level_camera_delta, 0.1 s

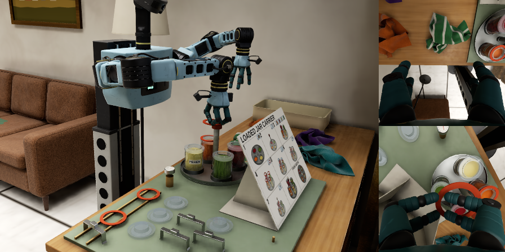R 109 383 1182, -2 100 0, -32 0 95, 7, tips 19 -12 109, 19 11 109, -19 11 109, -19 -11 109. L 246 302 1586, 0 100 0, -52 0 -86, 112, tips 19 66 131, 19 -66 131, -19 -66 131, -19 66 131. Base. Camera 611, 1 31 95, 100 -3 0

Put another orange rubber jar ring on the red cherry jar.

R556487545501480499493t500504497i500493496m500493495r500507496 L500500500500500500500 B500500500
